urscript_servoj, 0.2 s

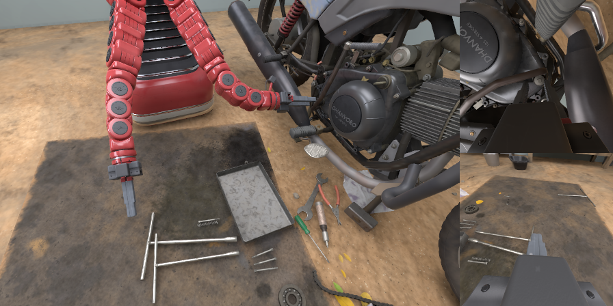R joints -54 16 30 -3 107 -4 -73, 801 -219 204, 84 -9 -53, -11 -99 0, 0. L joints -51 15 26 -3 -61 -21 4, 598 477 276, 18 98 -11, -53 0 -85, 32. Torso joints 106. Camera 1141 -83 794, -59 26 -77, 35 93 4
servoj([-0.9383, 0.2809, 0.5250, -0.0455, 1.8660, -0.0772, -1.2773]) # right
rq_move(255) # right
servoj([-0.8865, 0.2699, 0.4588, -0.0550, -1.0606, -0.3602, 0.0775]) # left
rq_move(153) # left
set_torso([0.106])

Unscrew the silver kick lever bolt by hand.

servoj([-0.9447, 0.2805, 0.5276, -0.0463, 1.8676, -0.0776, -1.2759]) # right
rq_move(254) # right
servoj([-0.8318, 0.2864, 0.4432, -0.0615, -1.0989, -0.3592, -0.0203]) # left
